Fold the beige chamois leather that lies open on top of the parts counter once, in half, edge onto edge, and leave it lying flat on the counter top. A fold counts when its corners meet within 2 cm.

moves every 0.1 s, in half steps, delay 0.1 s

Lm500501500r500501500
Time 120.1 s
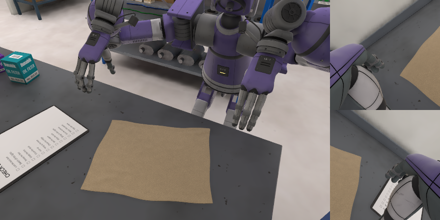C540 R452593399500600500454500411096t515488623i521606624m504606625r487607622e442590477 L551587361500600500546500589096t515512623i521394624m504394625r487393622e633564371

R504506500500498500500t500506501i500494501m500494500r500494500 L494506508500498500500t500494501i500506501m500506500r500506500
R510516498500494500500t500511501i500489501m500488500r500488500 L484518520500494500500t500489501i500511501m500512500r500512500
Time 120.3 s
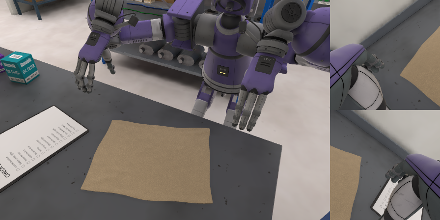C540 R452593399500600500455500411096t515488623i521605624m504606625r487607622e442590477 L551587361500600500545500589096t515512623i521394624m504394625r488394622e633564371

R514526498500492500500t500511501i500488501m500488500r500488500 L476532532500492500500t500489501i500512501m500512500r500512500
R518536498500490500500t500512500i500488500m500488500r500488500 L470540540500490500500t500488500i500512500m500512500r500512500
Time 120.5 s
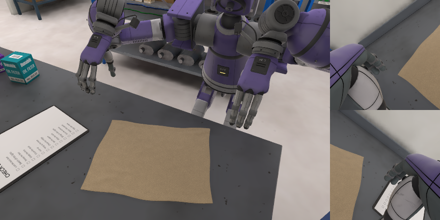C540 R453595399500600500457500410087t515496624i521597626m504598625r488598622e442591477 L549590364500600500543500590086t515504624i521403626m504402625r488402622e631564370

R522542496500488500500t500512500i500489500m500488500r500488500 L466548544500488500500t500488500i500511500m500512500r500512500
R524548496500486500500t500512500i500489500m500488500r500488500 L463554548500486500500t500488500i500511500m500512500r500512500e440496487
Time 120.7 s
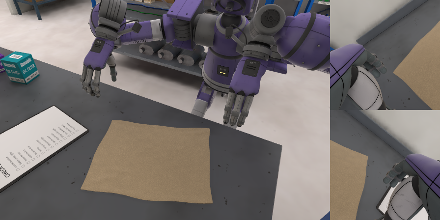C540 R455599398500600500460500408073t515502624i521590626m504591625r488591622e442593478 L546594368500600500540500592073t515498624i521410626m504409625r488409622e627564369

R522552496500484500500t500513500i500489500m500488500r500488500 L463558548500484500500t500487500i500511500m500512500r500512500e436486491
R522554498500484500500t500511500i500488500m500488500r500488500 L463562550500484500500t500489500i500512500m500512500r500512500e430480495
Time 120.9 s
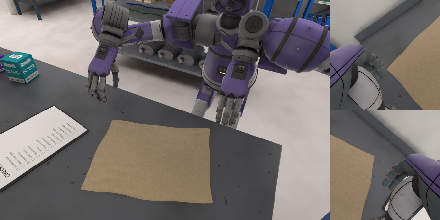C540 R458604398500600500465500406059t515510624i521583626m504583625r488583622e443595480 L542600373500600500535500594058t515490624i521417626m504417625r488417622e621564367

R522556498500484498500t500510500i500488500m500488500r500488500 L467564546500484500500t500490500i500512500m500512500r500512500e430478499
R522560496500484498500t500509500i500494500m500493500r500495500 L468568544500484500500t500491500i500506500m500505500r500505500e426484501
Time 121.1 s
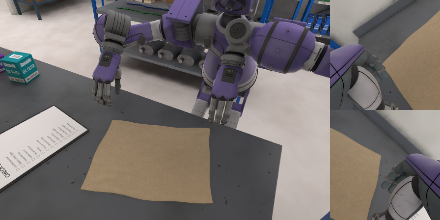C540 R460610397500600500471500404044t515517624i521576626m504576625r488576622e443596482 L538607379500600500529500596044t515483624i521424626m504424625r488424622e614562367

R518556496500484500500t500507500i500494500m500495500r500495500 L470564538500484500500t500492500i500506500m500505500r500505500e428488503
R516554498500486500500t500503500m500497500r500497500 L474564534500486500500t500497500m500503500r500503500e430494505
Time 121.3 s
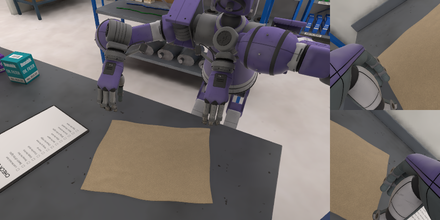C540 R462616397500600500476500403034t515522624i521571626m504571625r488572622e443599484 L535614383500600499524500597034t515478624i521429626m504429625r488428622e606560367

R514552498500486500500t500499500i500498500m500499500 L478560528500486500500t500501500i500502500m500501500e434494509
R512550498500486500500t500504499i500496499m500498499 L482556524500486500500t500496499i500504499m500502499e442502507
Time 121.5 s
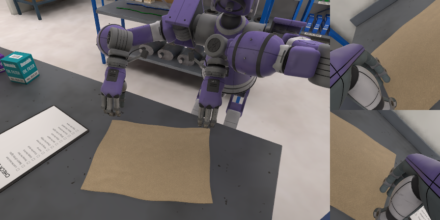C540 R464622397500600500482500402030t515524624i521568626m504569625r488569622e444601486 L532621386500600500518500598029t515475624i521432626m504431625r488431622e598559367

R510542498500488500500t500502500i500499500m500499500 L486548518500488500500t500498500i500501500m500501500e452516505
R508534498500490500500t500504499i500498499 L490540514500490500500t500496499i500502499e462522502
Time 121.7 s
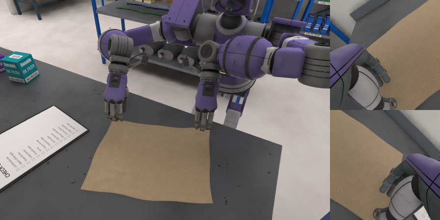C540 R465627397500600500487500401028t515525624i521567625m504569625r488569622e444602487 L530626389500600499513500599027t515475624i521433625m504431625r488431622e592559368

R504524500t501507499i500497499m500498500 L492526510t500493499i500503500m500502500e478512500
Rt500499500i500501500m500499500 L496510504t500501500i500499500m500501500
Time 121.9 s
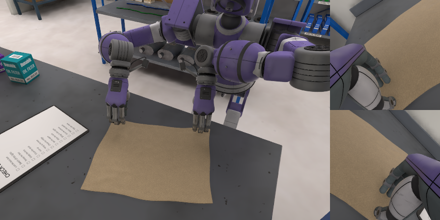C540 R466630396500600500490500401025t515527624i521566625m504568625r488569622e444604488 L529630390500600500510500599025t515473624i521434625m504432625r488431622e587562369

Rt500498501
Rm500501500 Lm500499500
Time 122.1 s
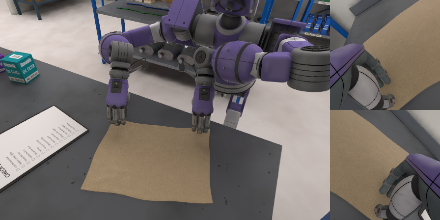C540 R466631397500600500490500401023t515529624i521566625m504567625r488569622e444604489 L529631390500600499510501599022t515471624i521434625m504433625r488431622e586562369

hold
R502508500 L502508500
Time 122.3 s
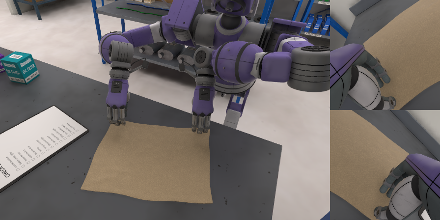C540 R466631397500600500490500401026t515526625i521567625m504567625r488569622e444604489 L529631390500600499510501599026t515474624i521433625m504432625r488431622e586562369

R504520500 L502520502
R504530500 L502530502
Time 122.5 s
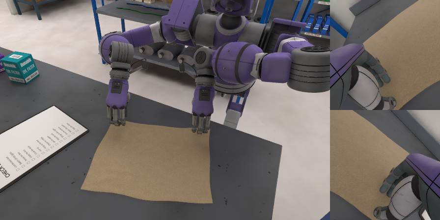C540 R466632397500600500490500401027t515526625i521567625m504568625r488569622e445604489 L529632390500600499510501599027t515474624i521433625m504432625r488431622e586563369

R502530500 L502530502
R502526500 L500526500
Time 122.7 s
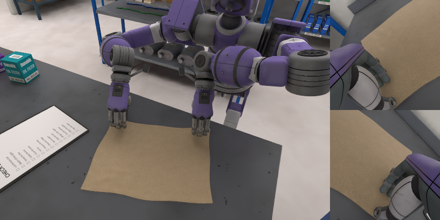C540 R466635397500600500490500401027t515526625i521567625m504568625r488569622e445605489 L529635390500600500510500599027t515474624i521433625m504432625r488431622e585565368

R500522500 L500522500
R500514500 L500514500
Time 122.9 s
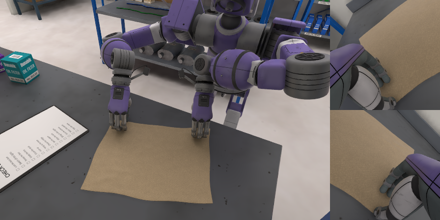C540 R467637396500600500490500401027t515526625i521567625m504568625r488569622e445606490 L529637390500600499510501599027t515475624i521433625m504432625r488431622e585567368

L500512500502498500500
hold
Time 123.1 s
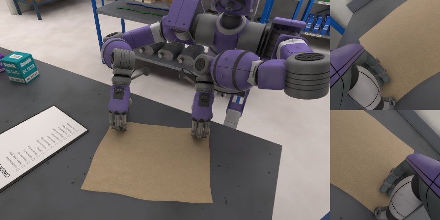C540 R467637397500600500490500401027t515526624i521567625m504568625r488569622e445606490 L529637391500600499510501599027t515474624i521432625m504432625r488431622e585567368

Lt500500501
Rt500501500r500499500 Lt501501501i500499501
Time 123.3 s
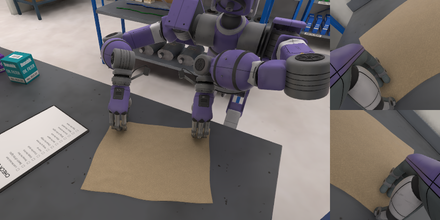C540 R467637397500600500490500401027t515526624i521567625m504568625r488569622e445606490 L529637391499600500509500600026t514474624i521433625m504432625r488431622e585567368

R500512500t500505500i500496500m500495500r500495500 Lt501496500i500504500m500504500r500505500
R500508500 L500508500
Rt500505500i500496500r500495500 Lt501495500i500505500m500505500r500505500
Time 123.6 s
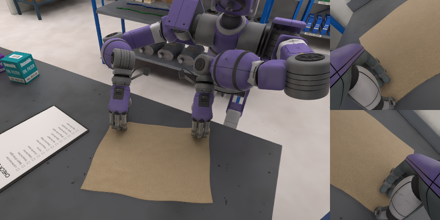C540 R467637397500600500490500401023t515527624i521566625m504566625r488566622e445606490 L529637391499600500509500600024t515473624i521434625m504434625r488434622e585567368

Rt500505500i500496500m500495500r500495500 L500508498i500504500m500504500r500505500
R498498498i500496500m500495500r500495500 L500498498t500497500i500504500m500504500r500505500
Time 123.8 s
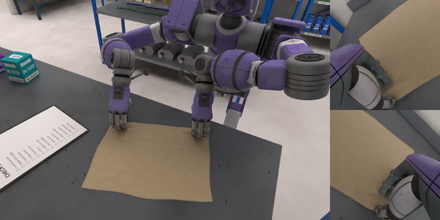C540 R467637397500600500490500401018t515530624i521563625m504563625r488563622e445606490 L529637391500600500509500600019t515470624i521437625m504436625r488437622e585567368

R498484496t500504500i500496500m500495500r500495500 L500484496t500497500i500504500m500504500r500505500
R498464488t500504500i500496500m500495500r500495500 L498464488t500496500i500504500m500504500r500505500
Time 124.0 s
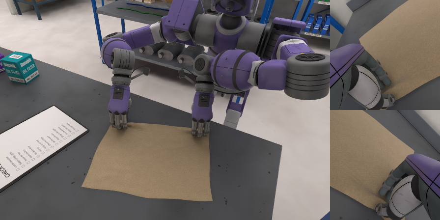C540 R467637396500600501490501401012t515533624i521561625m504560625r488560622e445606490 L529637390500600500509500600014t515469624i521440625m504439625r488440622e585567368

R498448482t500505500i500496500m500495500r500495500 L500448482i500504500m500504500r500505500e524464502
R500456482t500505500i500496500m500495500r500494500 L500456482t500496500i500504500m500505500r500505500e522468502
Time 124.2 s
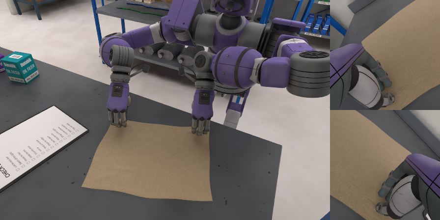C540 R466632395500600500490500401008t515535624i521558625m504557625r488557622e445605488 L529632389500600500509500600010t515467624i521442625m504441625r488443622e586565368

Rt500505500i500495500m500495500r500494500 Lt500496500i500505500m500505500r500505500
Rt500505500i500495500m500496500r500496500 L498496498t500496500i500505500m500505500r500504500
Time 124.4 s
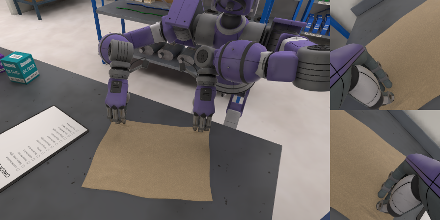C540 R466628393500600500490500401002t515538624i521556625m504554625r488554622e445604485 L529628387500600500509500600005t515465624i521444625m504444625r488446622e589561368

Rt500504500i500495500 Lt500496500i500505500m500505500
Rt500504498i500498499m500498499 Lt500498500i500502500m500501500r500499500
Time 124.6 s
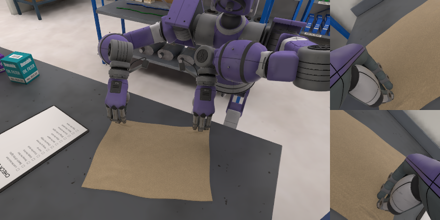C540 R466628393500600500490500401000t515541625i521553626m504551625r488551622e445605484 L529628387500600500509500600000t515462624i521447625m504447625r488448622e589561368

R500502502t500501499i500500499m500501500r500502500 L500504502t500506500i500491500m500491500r500489500
R500506506t500494500i500507500m500508500r500508500 L500508506t500512500i500490499m500485500r500483501
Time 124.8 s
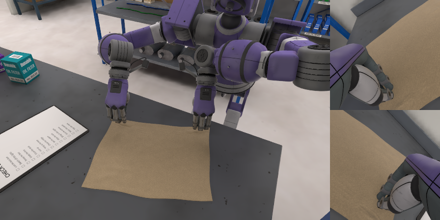C540 R466628393500600500490500401000t515541624i521552625m504551625r488551622e445605484 L529628387500600500509500600000t515461624i521448626m504448625r488448622e589561368

R500512510t500486501i500513501m500511500r500514500 L502512510t500512500i500485500m500489500r500487500
R502516514t500485500i500514500m500515500 L502514512m500491500r500492500
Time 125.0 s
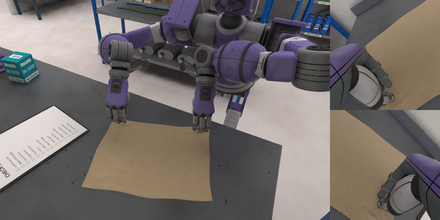C540 R466629394500600500490500401002t515539624i521556625m504555625r488555622e445604485 L529629388500600500509500600014t515469624i521441625m504438625r488436622e589562368

R502516514r500508500 L502516512r500497499
R502516514r500506500 L502518514500502500500
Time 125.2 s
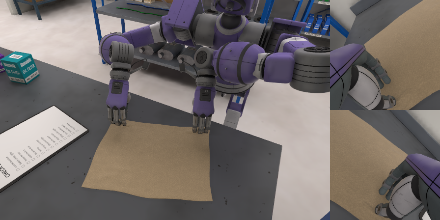C540 R467631396500600500490500401021t515529624i521565625m504564625r488564622e445604487 L529631389500600500509500600024t515473624i521433625m504434625r487433622e588562368

R502516512 L502516514
R500514512 L500514510
